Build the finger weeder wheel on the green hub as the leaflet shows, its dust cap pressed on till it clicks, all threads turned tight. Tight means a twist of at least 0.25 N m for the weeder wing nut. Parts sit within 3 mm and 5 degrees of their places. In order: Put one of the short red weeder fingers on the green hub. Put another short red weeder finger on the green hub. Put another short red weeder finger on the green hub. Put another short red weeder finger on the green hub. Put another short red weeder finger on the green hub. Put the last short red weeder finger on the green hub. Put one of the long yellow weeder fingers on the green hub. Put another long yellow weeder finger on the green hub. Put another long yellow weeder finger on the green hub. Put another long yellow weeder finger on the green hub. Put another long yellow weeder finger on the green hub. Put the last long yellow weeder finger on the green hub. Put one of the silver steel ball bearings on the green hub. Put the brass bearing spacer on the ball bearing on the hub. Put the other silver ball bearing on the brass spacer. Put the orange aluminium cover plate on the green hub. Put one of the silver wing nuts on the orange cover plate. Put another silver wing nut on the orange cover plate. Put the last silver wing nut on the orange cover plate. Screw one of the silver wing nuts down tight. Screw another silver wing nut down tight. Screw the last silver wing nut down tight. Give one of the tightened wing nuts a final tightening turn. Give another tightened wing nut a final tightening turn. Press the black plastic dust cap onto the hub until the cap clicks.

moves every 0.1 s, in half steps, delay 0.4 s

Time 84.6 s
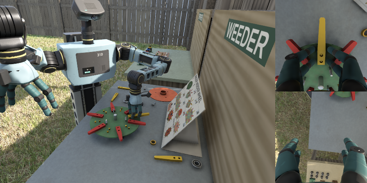C527 R422569348500600500600500492111t519434631i519566631m481566631r481434631e371536401 L497637441499600500529500404030t518523630i519477631m481477631r481523631e541584504

L586500609503468499500
L587500607503468499500
L587500607503470499500
L587502607503470499500
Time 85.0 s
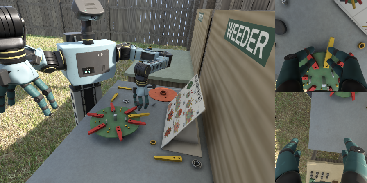C527 R422569348500600500600500492111t519434631i519566631m481566631r481434631e371536401 L508631453499600499540499409033t518525630i519475631m481475631r481525631e545580521

L589502607500468500500
L591504605500468500500
L593504601501468498500
L596508596503470499500e450482570
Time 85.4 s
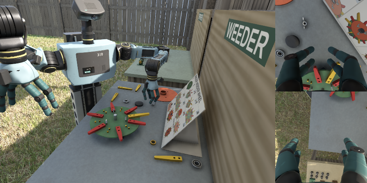C527 R422569349500600500600500492111t519434631i519566631m481566631r481434631e371536401 L525630474500600499559500420034t518525630i519475631m481475631r481525631e541574553

L599510591503468499500e457486551
L604514587501468498500e467492534
L607516582501468498500e479496522
L611520575501470498500
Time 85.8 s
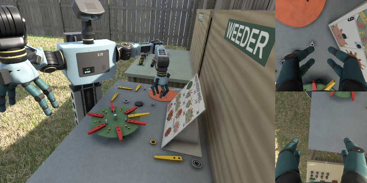C527 R422569349500600500600500492111t519434631i519566631m481566631r481434631e371536401 L540631491499600499572500431034t518525630i519475631m481475631r481525631e533570567

L614524567501470498500
L616530564502470497500
L617532558502470497500
L601538550502474497500
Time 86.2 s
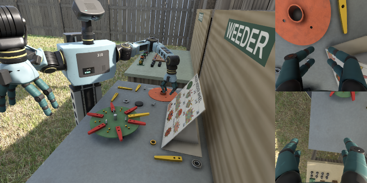C527 R423569349500600500600500492111t519434631i519566631m481566631r481434631e371536401 L561634508499600499586500449034t518525630i519475631m481475631r481525631e526568576

L571546534501482498500
L540544520501490498500
L516528508
hold
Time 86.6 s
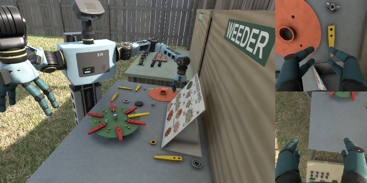C527 R423569349500600500600501492111t519434631i519566631m481566631r481434631e371536401 L582639519499600499594501465034t518525630i519475631m481475631r481525631e529569572

hold
hold
hold
L497514501
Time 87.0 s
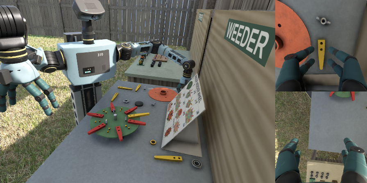C527 R423569349499600500600501492111t519434631i519566631m481566631r481434631e371536401 L589646523499600500596501471034t518525630i519475631m481475631r481525631e532570569

L497528501t500496500i500505500m500504500r500495500
L497540501
L497538501i500505500
L497528501t500496500i500505500m500504500r500495500
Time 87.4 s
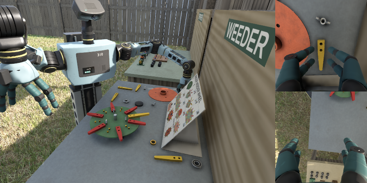C527 R423569349499600500600501492111t519434631i519566631m481566631r481434631e371536401 L589646523499600500596500471034t518525630i519475631m481475631r481525631e532570569

Li500505500m500504500r500495500
Lt500496500i500505500
Lt500496501i500505500m500504501r500495500
Lt500501501i500499500m500504501r500500501
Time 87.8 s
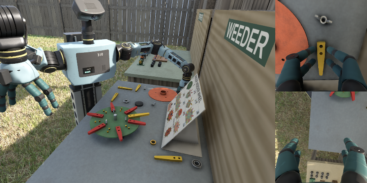C527 R423569349499600500600501492111t519434631i519566631m481566631r481434631e371536401 L589652523499600500596501471026t518521630i519479631m481478631r481521631e533571568

L497494501t501500500i500502499m500501500r500499500
L496472500t500496498i500509497m500506497r500493497
L488448497500508500500t500491496i500515494m500511495r500486494
L454438491500530500500t500489496i500518493m500515494r500482493
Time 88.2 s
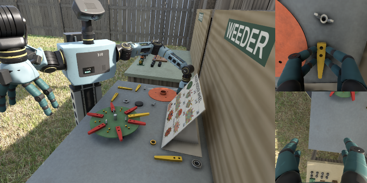C527 R423569349499600500600501492111t519434631i519566631m481566631r481434631e371536401 L589654523500600500596500471019t518518631i519483632m481482631r481517631e533571567

L415442481500554500500r500484493e464486544
L386454475500572500500
L374462472500580500500r500485494
L371468473499584502500
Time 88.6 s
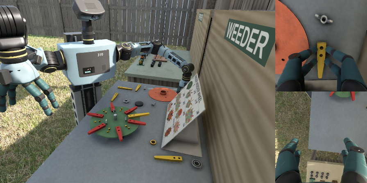C527 R423569349499600500600501492111t519434631i519566631m481566631r481434631e371536401 L588650523500600500595500470018t519518631i519484631m481483631r481516631e532570569

L371470473499584502500
L371472473501584503500
L375472470501584503500
L391472464501584503500e492498505
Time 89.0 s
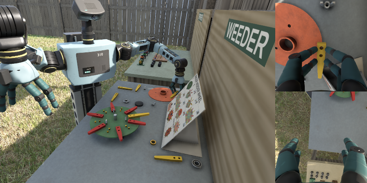C527 R422569349499600500600501492111t519434631i519566631m481566631r481434631e371536401 L571641519501600500577499436017t519517630i519484631m481483631r481515631e525567577

L413472454501584503500e512510496
L437476438499584502500
L452478421501584503500
L450484406501582503500
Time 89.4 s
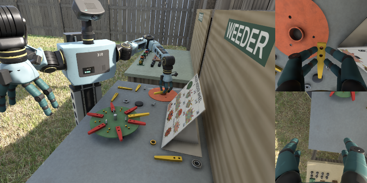C527 R423569349499600500600501492111t519434631i519566631m481566631r481434631e371536401 L549636514501600500535500406017t519517630i519484631m481483631r481515631e518564582

L440486395499580502500
L425490393499576502500
L413494397499570502500
L403496405499566502500
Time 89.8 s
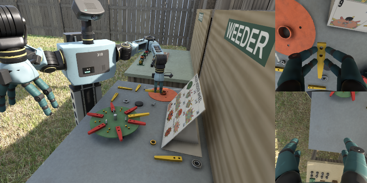C527 R422569349499600500600501492111t519434631i519566631m481566631r481434631e371536401 L535631501501600501477501403017t519517630i519484631m481483631r481515631e527567574

L395500415497564501500
L388502427497564501500e533532363
L382504437497566501500e519528359
L378508451499572502500e508522364
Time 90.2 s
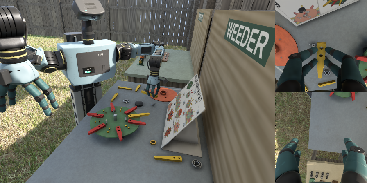C527 R423569349499600500600501492111t519434631i519566631m481566631r481434631e371536401 L524630484500600501440501420017t519517630i519484631m481483631r481515631e538573559

L379512461499578502500
L389516474499582502500
L404518481499580502500
L426518478499570502500
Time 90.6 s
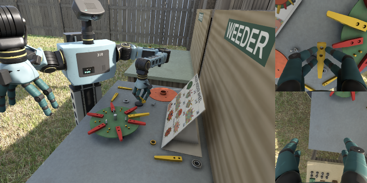C527 R422569348499600500600501492111t519434631i519566631m481566631r481434631e371536401 L502630469501600500410501455017t519517630i519484631m481483631r481515631e545580528

L448516473499554502500
L471510478499534502500
L487504490
hold
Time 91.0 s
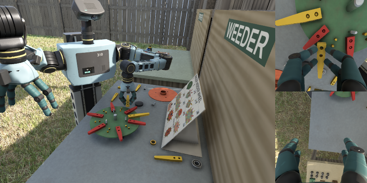C527 R422569348500600500600501492111t519434631i519566631m481566631r481434631e371536401 L485633464501600500400501498017t519517630i519484631m481483631r481515631e543583512

hold
hold
hold
L501500503
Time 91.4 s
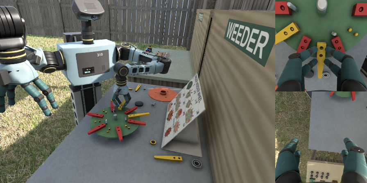C527 R422569348500600500600500492111t519434631i519566631m481566631r481434631e371536401 L477635459500600500403500524017t519517630i519484631m481483631r481515631e540585503

L502500504
Li501516494m501515494r501485494
hold
hold
L499504502500496500500
